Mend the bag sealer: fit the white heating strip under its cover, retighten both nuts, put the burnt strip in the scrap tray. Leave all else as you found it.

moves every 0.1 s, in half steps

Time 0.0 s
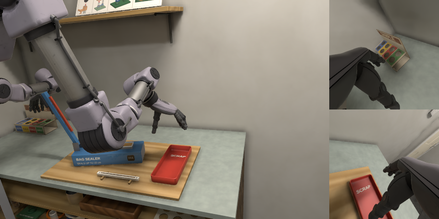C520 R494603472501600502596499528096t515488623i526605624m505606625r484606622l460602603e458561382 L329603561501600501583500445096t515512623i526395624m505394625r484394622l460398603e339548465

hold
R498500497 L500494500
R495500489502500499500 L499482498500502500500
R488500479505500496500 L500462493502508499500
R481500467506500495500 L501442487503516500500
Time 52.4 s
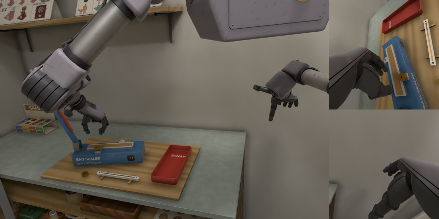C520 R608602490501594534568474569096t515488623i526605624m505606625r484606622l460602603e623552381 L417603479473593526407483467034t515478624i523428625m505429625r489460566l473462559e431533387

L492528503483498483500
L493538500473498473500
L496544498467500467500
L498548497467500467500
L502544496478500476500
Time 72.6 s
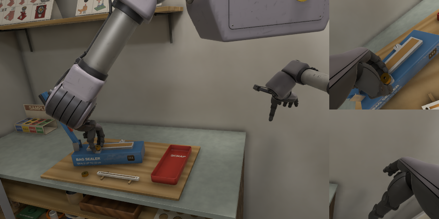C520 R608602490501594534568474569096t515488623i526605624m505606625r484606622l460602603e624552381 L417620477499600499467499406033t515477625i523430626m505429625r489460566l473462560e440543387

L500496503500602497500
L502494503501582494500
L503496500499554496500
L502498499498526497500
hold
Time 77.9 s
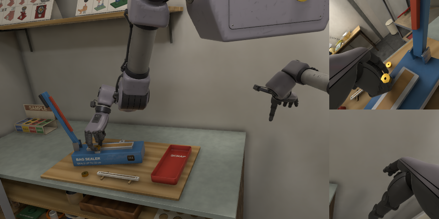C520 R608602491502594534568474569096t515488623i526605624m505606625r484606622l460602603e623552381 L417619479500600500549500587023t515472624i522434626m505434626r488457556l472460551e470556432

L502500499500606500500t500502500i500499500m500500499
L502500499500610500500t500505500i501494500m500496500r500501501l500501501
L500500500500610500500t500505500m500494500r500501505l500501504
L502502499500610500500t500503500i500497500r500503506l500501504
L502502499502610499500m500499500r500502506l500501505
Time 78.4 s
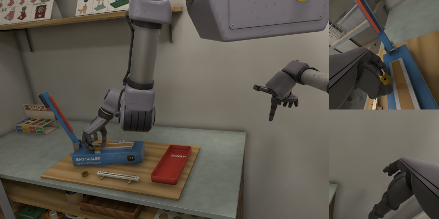C520 R608602490501594534568474569096t515488623i526605624m505606625r484606622l460602603e624552381 L417619479500600499600500510033t515477624i523429626m505429625r488459560l472461554e474562406

L500500497502608499500r500501505l500501504
L500500497502610499500l500501503
L500502497502610499500r500500502l500501502
L499502498502610499500r500500501
L498500497502608499500
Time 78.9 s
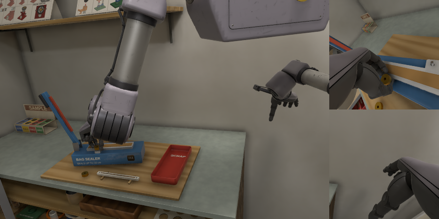C520 R608602490501594534568474569096t515488623i526605624m505606625r484606622l460602603e624552381 L418619478500600499565500424033t515477624i523429626m505429625r489460566l473462559e462556385

L496500498500606497500
L498500497500602497500
L497500500500598497500
L497500500500596497500
L497498500499598496500
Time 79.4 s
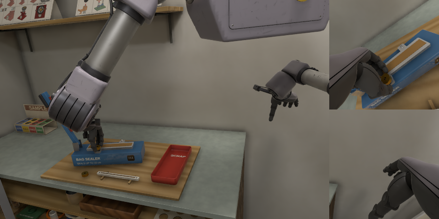C520 R608602490501594534568474569096t515488623i526605624m505606625r484606622l460602603e624552381 L417619478498600500481499402033t515477624i523429626m505429625r489460566l473462559e442544385

L497498500499602496500
L498496501499598496500
L501496502499578496500
L503496500499550496500
L502498499498524497500
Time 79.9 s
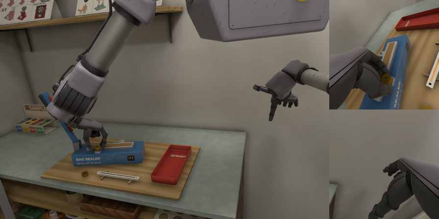C520 R608602491502594534568474569096t515488623i526605624m505606625r484606622l460602603e623552381 L417619478500600501421500439033t515477624i523429626m505429625r489460566l473462559e438543403

hold
L500500500
L500500500500498500500
hold
hold
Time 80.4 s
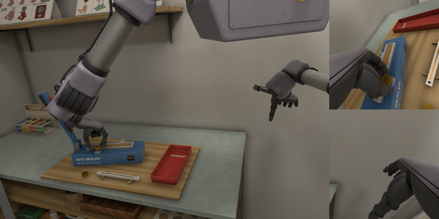C520 R608602490501594534568474569096t515488623i526605624m505606625r484606622l460602603e623552381 L417619478500600500419500441033t515477624i523429626m505429625r489460566l473462559e438543404

hold
hold
hold
L499502498
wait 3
Lt500496500i500505500m500504500
L500500500500498500500t500495500i499507500m500505500
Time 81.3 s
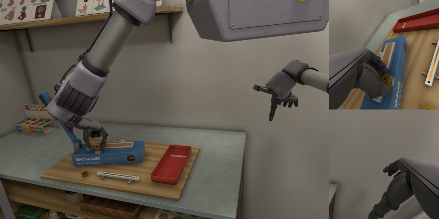C520 R608602490501594534568474569096t515488623i526605624m505606625r484606622l460602603e623552381 L417619478500600500419500441028t515475624i522432626m505432625r489460566l473462559e438543404

Lt500495500i499507499m500505500
L500500500500496500500t500495500i499507499m500505500
L500500500500490500500t500495500i500502500m500505500
L499500498500486500500t500499500m500501500
L499500498500476500500t501490497i500506498m500504498r500500499l500500499
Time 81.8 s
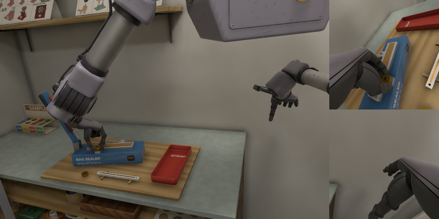C520 R608602491501594534568474569096t515488623i526605624m505606625r484606622l460602603e624552381 L417619478500600500424500435022t515472625i522435626m505435626r489460566l473462559e438543402

L500500500500464500500t502482494i499511496m500509496r500500497l500500497
L500500500500446500500t502480493i499512496m500510495
L500500500500428500500r500500497l500500498
L499500498498416501500m500509496r500500497l500500498
L500500500501408502500t503479493i499512496m500510496l500500498
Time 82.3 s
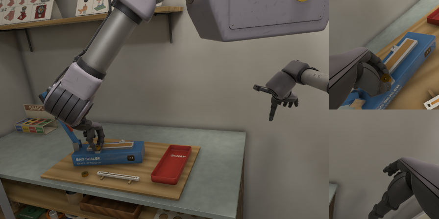C520 R608602491501594534568474569096t515488623i526605624m505606625r484606622l460602603e624552381 L417619478500600499472499404019t514470624i522436625m505436625r489460561l473462555e439543388

L500500500501404502500t504478493i499513496r500500497l500500498
L500498500501404502500l500499498
L500500500501402502500r500499497l500499498
L501500502501394502500
L500500503500388500500i499514495r500499498l500499498
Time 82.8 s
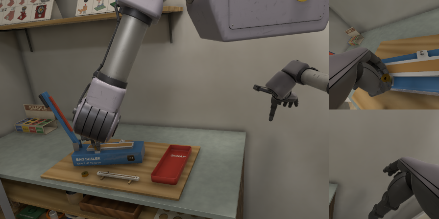C520 R608602490502594534568474569096t515488623i526605624m505606625r484606622l460602603e623552381 L418619478501600500556500417018t515470624i522436626m505436625r488459557l473461552e456552382

L500500503498382501500
L498500501498382501500
L498500501498382501500t503478492r500498499l500499499
L498500501498382501500
L498498501496382501500
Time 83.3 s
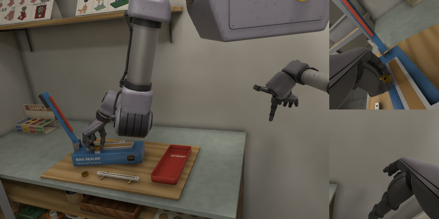C520 R608602491502594534568474569096t515488623i526605624m505606625r484606622l460602603e623552381 L417619478500600502600499504018t514470624i522437625m505437625r488457556l472460550e473562400

L498498501496384501500
L498498501497380500500
L500498500497382500500
L500498500496382498500
L500498500496390498500
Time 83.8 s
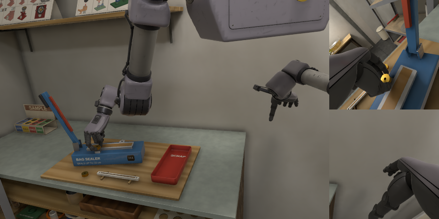C520 R608602490502594534568474569096t515488623i526605624m505606625r484606622l460602603e623552381 L417619478499600501548499588018t514470624i522437625m505437625r488457555l472460550e471557428

L500498500499410498500
L500498500499440498500
L500498500498468497500
hold
Lt506477492i499512496
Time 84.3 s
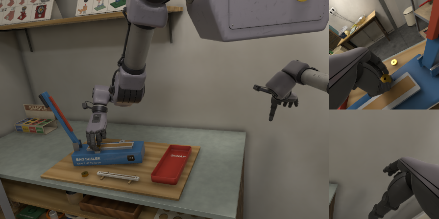C520 R608602490501594534568474569096t515488623i526605624m505606625r484606622l460602603e624552381 L417619478500600500513500599018t514470624i522437625m505437625r488457555l472460550e466550440

Lt505482494i499510497m500508497
Lt504484495i499509497m500507497
Lt503486496i499508498m500506498
L500498500500504500500t501493498i500504499m500503499
L500498500500510500500t499500500i500501500m500501500
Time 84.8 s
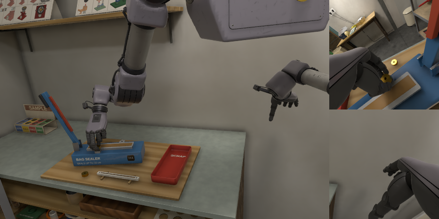C520 R608602491502594534568474569096t515488623i526605624m505606625r484606622l460602603e623552381 L417619478500600500515500599020t515471624i522436626m505436625r488457555l472460550e466551439

L501500502500526500500t500501500i500500499m500499500
L501500502500546500500i500499500
L501500502500570500500t500500499
L501500502500594500500t500502500i500499500m500498500
L503500500500606500500t500505500i500495499m500495499r500501502l500501501
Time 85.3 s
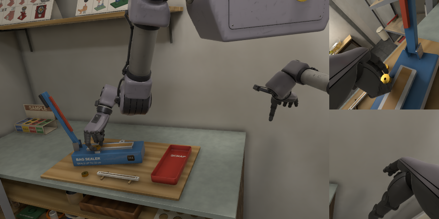C520 R608602491502594534568474569096t515488623i526605624m505606625r484606622l460602603e623552381 L417619479500600500566500575025t515473624i522434625m505433626r488457556l472460550e471557429

L503502498500610500500m500494499r500501505l500501504
L502500499503608500500i500497500m500496500r500501505l500501505
L499500498503610500500t500501500m500499500r500501505l500501505
L500500497501610502500r500501505l500501504
L502502499500612500500m500501500r500501504l500501504
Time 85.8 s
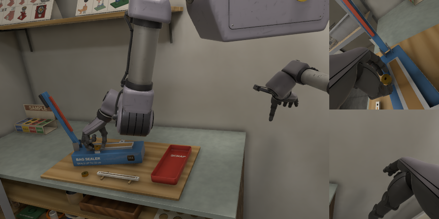C520 R608602491501594534568474569096t515488623i526605624m505606625r484606622l460602603e624552381 L418619478500600499599500489033t515477624i523430625m505429625r489459564l473462557e474562403

L502502499502612499500r500501503
L499500498502612499500
L499500498502610499500
L499500498500608497500
L499500498502606496500
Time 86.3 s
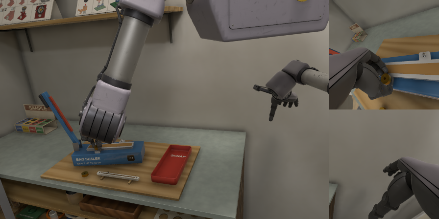C520 R608602490501594534568474569096t515488623i526605624m505606625r484606622l460602603e624552381 L418619478499600499546499411033t515477624i523430625m505429625r489460566l473462559e459554383

L497498500502602496500
L497500500500600497500
L497500500500598497500
L497498500500596497500
L497496500500602497500
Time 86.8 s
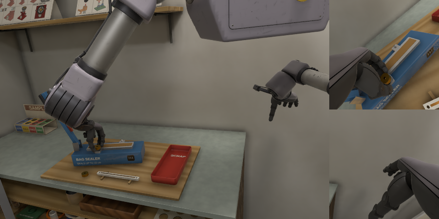C520 R608602490501594534568474569096t515488623i526605624m505606625r484606622l460602603e624552381 L417619478498600499462499408033t515477624i523430625m505429625r489460566l473462559e440543386

L498496501500600497500
L500496503501584494500
L501496502499560496500
L503498500498532497500
hold
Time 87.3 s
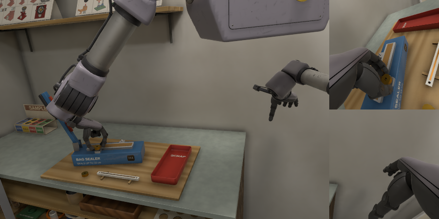C520 R608602491502594534568474569096t515488623i526605624m505606625r484606622l460602603e623552381 L418619478500600500419500441033t515477624i523430625m505429625r489460566l473462559e438543403

hold
hold
L497500500500498500500t500498500i500502500m500502500
Lt500496500i500504500m500504500
L499500498500496500500t500496500i500504500m500504500
L500500500500494500500t500496500i500505500m500504500
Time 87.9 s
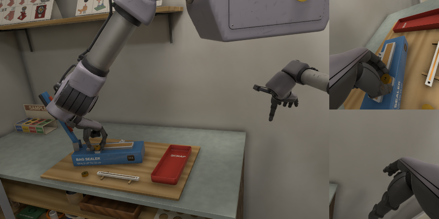C520 R608602491501594534568474569096t515488623i526605624m505606625r484606622l460602603e623552381 L417619478500600500420500440026t515474624i522433625m505433625r489460566l473462559e438543403

L500500500500490500500t500496500i500505500m500504500
L500500500500486500500i500502500m500504500
L500500500500476500500t500499500m500501500
L500500500500464500500t501491497i500505498m500504498r500500499l500500499
L499500498500446500500t502482494i499510497m500508496r500500497l500500497
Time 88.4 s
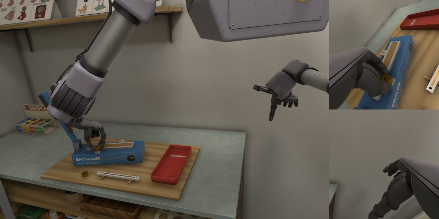C520 R608602491501594534568474569096t515488623i526605624m505606625r484606622l460602603e624552381 L417619478500600500432500427021t515472624i522436625m505435625r489460566l473462559e438543398

L499500498500430500500t502480494i499510497m500509496
L500500500500418500500t503480493i499512496m500510496r500500497l500500498
L500500500501408502500t503479493r500500497l500500498
L500500500501402502500l500500498
L501500502501402502500r500500497l500500498
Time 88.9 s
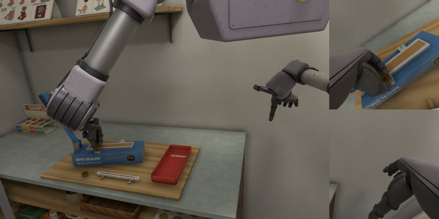C520 R608602490502594534568474569096t515488623i526605624m505606625r484606622l460602603e624552381 L417619478500600499497499400019t515470624i522436625m505436625r489460561l473462555e444545383

L501500502501398502500
L501500502501392502500r500499497l500499498
L498500501500388500500
L498500501498384501500
L498500501498384501500r500499499l500499498
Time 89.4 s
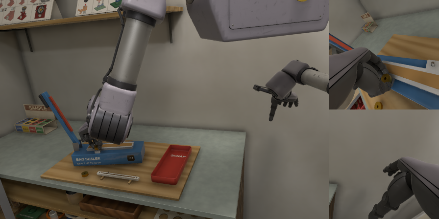C520 R608602490502594534568474569096t515488623i526605624m505606625r484606622l460602603e623552381 L418619478501600500579499439019t515470624i522436625m505436625r488459557l473461553e464558387

L498500501498384501500
L498500501498384501500
L498498501496386501500
L498498501497386500500
L498498501497386500500
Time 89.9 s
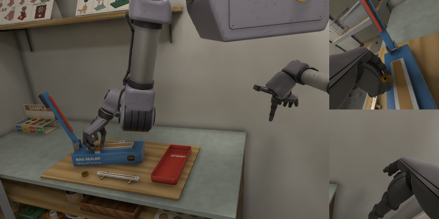C520 R608602491502594534568474569096t515488623i526605624m505606625r484606622l460602603e623552381 L417619478500600502594499534019t514470624i522437625m505436625r488458556l472460551e474562412

L497498500497384500500
L497498500496384498500
L499498498496392498500
L500498500496414498500
L500498500499442498500t505479493r500499499l500499500
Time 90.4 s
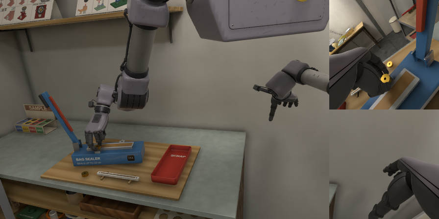C520 R608602491501594534568474569096t515488623i526605624m505606625r484606622l460602603e623552381 L417619478499600501529500596018t514470624i522437625m505436625r488458556l472460551e468553436

L500498500499472498500
L502498499499490498500
hold
L500498500t504482494i499510497m500508497
hold
